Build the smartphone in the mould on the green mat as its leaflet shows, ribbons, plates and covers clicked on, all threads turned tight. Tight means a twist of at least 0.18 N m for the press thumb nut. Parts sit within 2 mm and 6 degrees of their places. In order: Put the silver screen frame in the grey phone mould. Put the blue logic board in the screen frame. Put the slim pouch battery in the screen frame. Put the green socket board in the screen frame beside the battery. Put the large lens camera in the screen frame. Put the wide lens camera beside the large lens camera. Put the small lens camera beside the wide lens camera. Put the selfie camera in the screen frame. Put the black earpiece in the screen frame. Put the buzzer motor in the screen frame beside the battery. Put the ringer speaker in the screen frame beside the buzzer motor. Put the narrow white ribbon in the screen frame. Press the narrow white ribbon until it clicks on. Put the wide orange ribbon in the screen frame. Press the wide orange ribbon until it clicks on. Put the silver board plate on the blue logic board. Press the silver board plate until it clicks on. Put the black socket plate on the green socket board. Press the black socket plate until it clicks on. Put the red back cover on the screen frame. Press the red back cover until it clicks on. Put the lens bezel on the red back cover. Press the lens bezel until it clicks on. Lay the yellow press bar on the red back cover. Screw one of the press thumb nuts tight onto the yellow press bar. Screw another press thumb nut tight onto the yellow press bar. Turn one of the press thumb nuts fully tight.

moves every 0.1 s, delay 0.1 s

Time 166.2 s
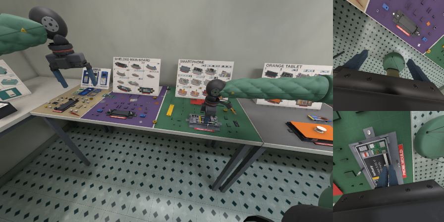C538 R560614373500600500482500402005e673538319 L405555368500600500598500518110e322526278

R500501499
hold
R501499499
hold
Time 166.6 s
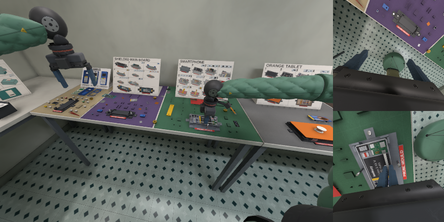C538 R560615373504600499483500401005e671537321 L405555368500600500598500518110e322526278

hold
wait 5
R500499499500500500516
hold
hold
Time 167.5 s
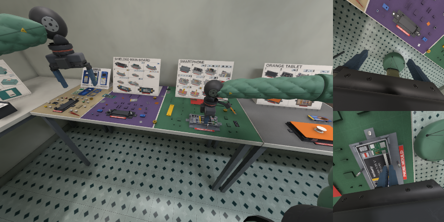C538 R561615373504600499483500401009e671537321 L405555368500600500598500518110e322526278

hold
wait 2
R500497499
R500496499500500500479
hold
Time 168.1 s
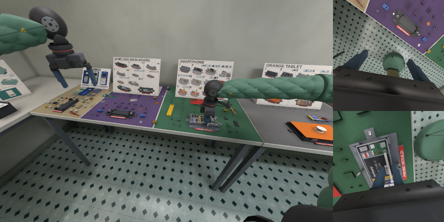C538 R561615373504600499483500401021e671537321 L405555368500600500598500518110e322526278

hold
hold
hold
R500500500501500502500
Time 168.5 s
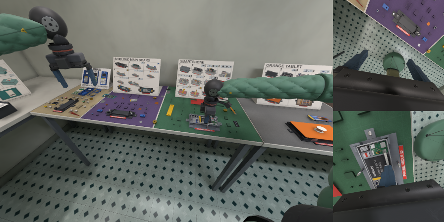C538 R561615373504600499483500401000e671537321 L405555368500600500598500518110e322526278

R500503500501500504500
R500506500
R500507499
hold
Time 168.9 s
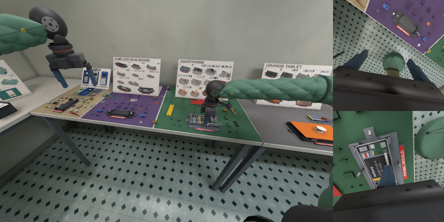C538 R560616374500600500483500401000e672539320 L405555368500600500598500518110e322526278

hold
R500502500
R500498500
hold
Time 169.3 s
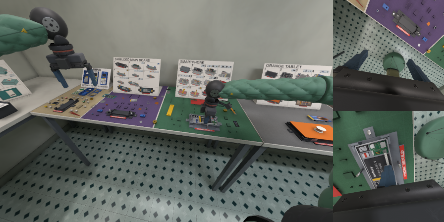C538 R561616374501600500483500401000e672538320 L405555368500600500598500518110e322526278

R500498499
hold
hold
R500495499
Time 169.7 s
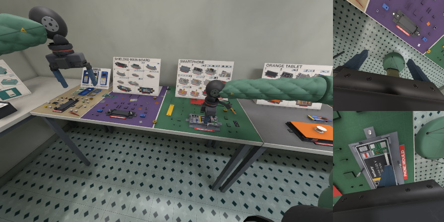C538 R561616373500600500483500401000e672538319 L405555368500600500598500518110e322526278

R502492500500501501500
R509490505500506501500
R517489510500512500521e505499493
R527489516500518500500e508499488
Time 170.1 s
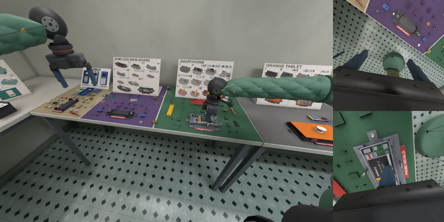C538 R563613375500600500477500403000e674539318 L405555368500600500598500518110e322526278

R536491522500524500500e510502485
R544494528500530500500
R548497531500534499500
R551499532500536499500
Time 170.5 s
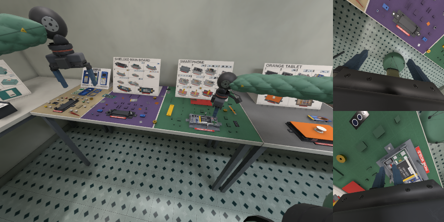C538 R582610388500600500436499423021e680541308 L405555368500600500598500518110e321526278

R550499531501534499500e506504490
R551498532501535499500e504502493
R548498531500534500500e502501497
R545501529500532500500e499500502
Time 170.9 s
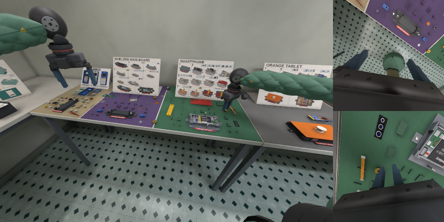C538 R604610402499600500406499465021e682543303 L405554368500600500598500518110e321526278

R540505525501527499500
R529507518501520499500
R521508513500515499500
R511507507500509499500
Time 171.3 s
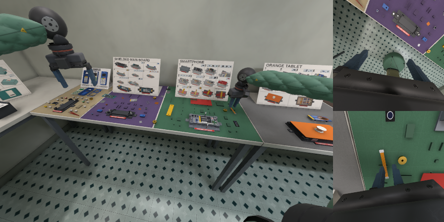C538 R618614411500600500400500497021e683544302 L405554368500600500598500518110e321526278

R503505502
R500502500
hold
hold
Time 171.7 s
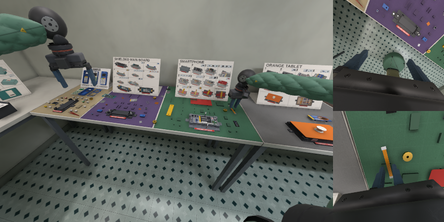C538 R619616412500600500400500500021e682544303 L405554368500600500598500518110e321526278

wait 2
R499498502
R499498505
R499500508
R500502508
R500504506
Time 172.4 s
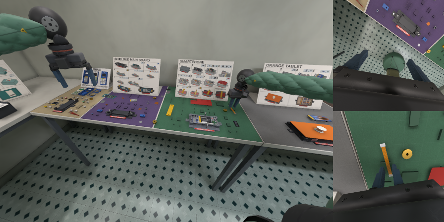C538 R619616415500600500400500500021e681544305 L405554368500600500598500518110e321526278

R499505504
R499504502
R499503500
hold
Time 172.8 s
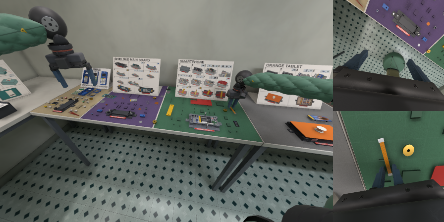C538 R619619416500600500400500500021e680544307 L405554368500600500598500518110e321526277

R500500498
hold
R499499499
hold
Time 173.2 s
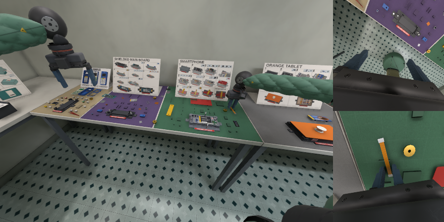C538 R619620416500600500400500500021e680544307 L405554368500600500598500518110e321526278

hold
R500498499
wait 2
R500497498
hold
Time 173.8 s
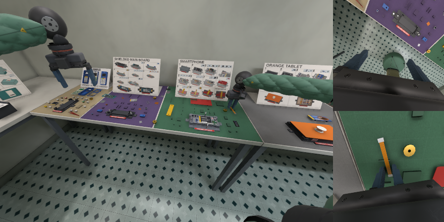C538 R619620416500600500400500500021e680544307 L405554368500600500598500518110e321526278

hold
hold
R499498499500500500497
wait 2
R500498499500500500497
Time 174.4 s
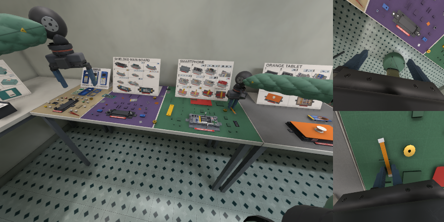C538 R619620416500600500400500500018e680544307 L405554368500600500598500518110e321526278

hold
R499498499501500500497
hold
R499498499500500500497
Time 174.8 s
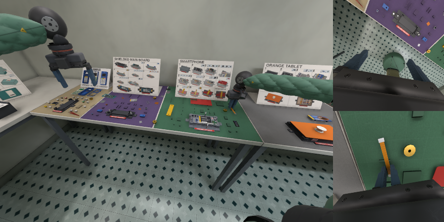C538 R619620416500600500400500500012e681544306 L405554368500600500598500518110e321526278

hold
R499498499500500500497
hold
hold
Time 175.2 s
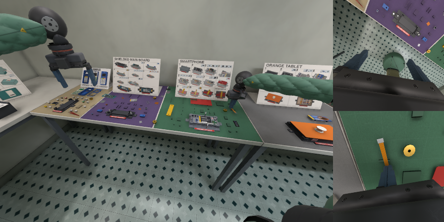C538 R619620416500600500400500500000e681544306 L405554368500600500598500518110e321526278

hold
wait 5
R499498499500500500521
hold
hold
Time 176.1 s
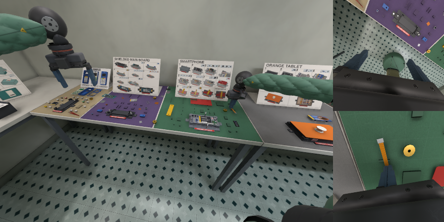C538 R619620416500600500400500500008e680544307 L405554368500600500598500518110e321526278

hold
hold
hold
hold
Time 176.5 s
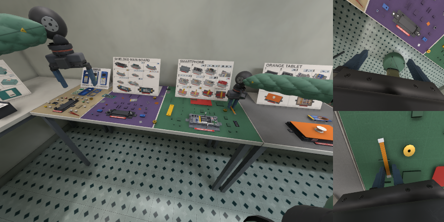C538 R619620416500600500400500500021e680544307 L405554368500600500598500518110e321526278

hold
hold
hold
hold
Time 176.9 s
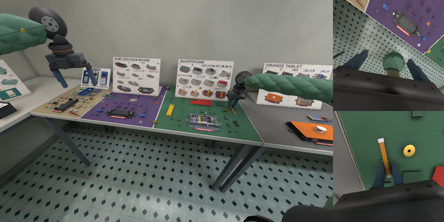C538 R619620416500600500400500500021e680544307 L405554368500600500598500518110e321526278

hold
R499498498
R499495497
R499492495
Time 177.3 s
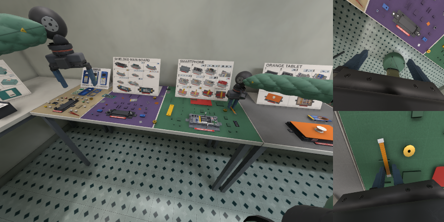C538 R619619416500600500400500500021e681544306 L405554368500600500598500518110e321526277

R499490487
R499490479
R500490475
R500492476
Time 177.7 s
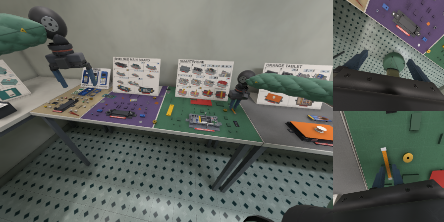C538 R619616409500600500400500500021e684546300 L405554368500600500598500518110e321526278

R499496480e504499491
R499499486
R499499493
R499499496
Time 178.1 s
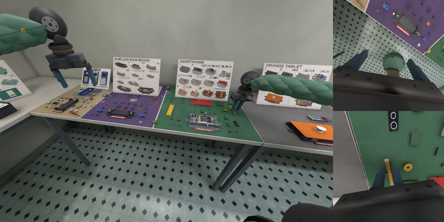C538 R619615403500600500400500500021e686546296 L405554368500600500598500518110e321526278

hold
hold
hold
R500500500500501500500
R500502500500503500500
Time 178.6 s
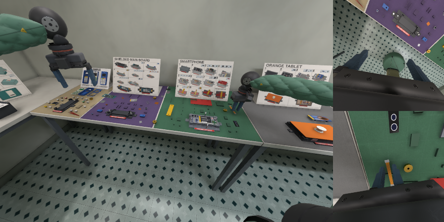C538 R619615403500600500400500500021e686547295 L405554368500600500598500518110e321526278

R500504500500503500500
R500505500500502500500
R500505500
R499504499
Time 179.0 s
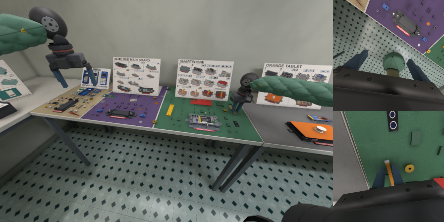C538 R619618403500600500400500504021e686547296 L405554368500600500598500518110e321526278

R499502499
hold
hold
R500498499500500499497
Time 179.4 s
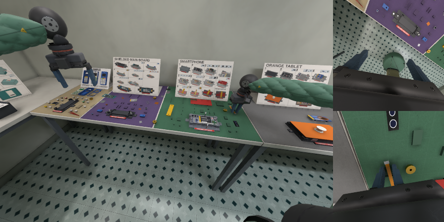C538 R619620403500600500400500504021e686547296 L405554368500600500598500518110e321526278

hold
R499498499501500500497
hold
R500498498500500500497
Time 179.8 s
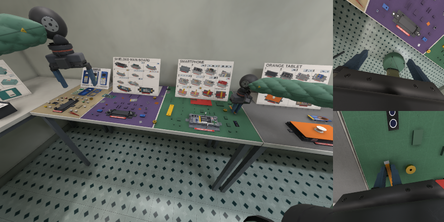C538 R619620403500600500400500504015e686547296 L405555368500600500598500518110e321526278

hold
R499498499500500500497
hold
R499498499500500500497
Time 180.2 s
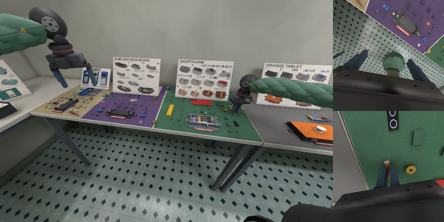C538 R619620403500600500400500504009e686547296 L405554368500600500598500518110e321526278

hold
R500498499500500500497
hold
hold
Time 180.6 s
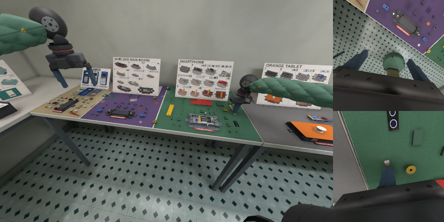C538 R619620403500600500400500504000e686547296 L405554368500600500598500518110e321526278

hold
R499498499500500500521
hold
hold
hold
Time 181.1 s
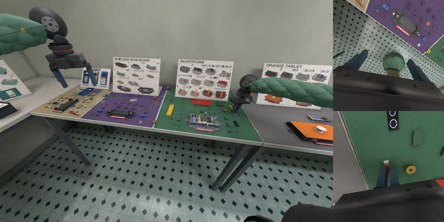C538 R619620403500600500400500504021e686547296 L405554368500600500598500518110e321526278

hold
hold
hold
hold
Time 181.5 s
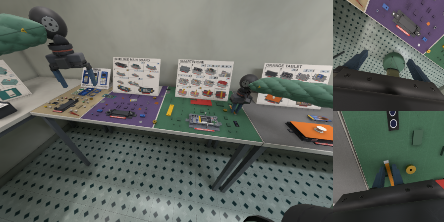C538 R619620403500600500400500504021e686547296 L405554368500600500598500518110e321526278

hold
hold
hold
R499494498
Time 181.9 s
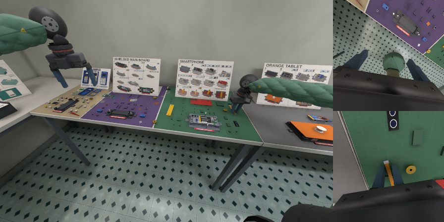C538 R619620403500600500400500504021e686547296 L405554368500600500598500518110e321526278

R499490497
R499488497
R499489497
R499492498
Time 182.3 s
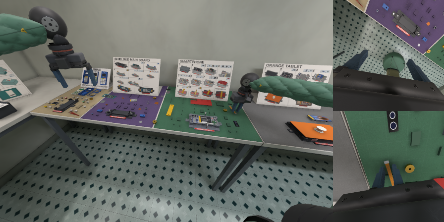C538 R619616403500600500400500504021e686547295 L405554368500600500598500518110e321526278

hold
hold
hold
hold
R500501499
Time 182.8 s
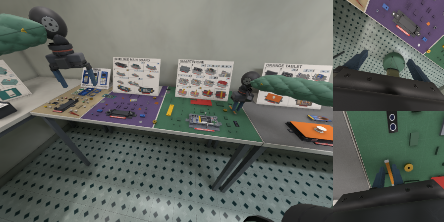C538 R619615402500600500400500504021e686547295 L405555368500600500598500518110e321526278

R500503499500499500500
R500504499500498500500
R500505499
R500505499
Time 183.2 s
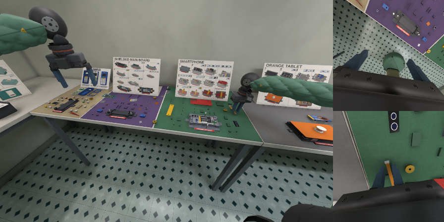C538 R620617402500600500400500502021e686547295 L405554368500600500598500518110e321526278

R499503499
R499502499
hold
hold
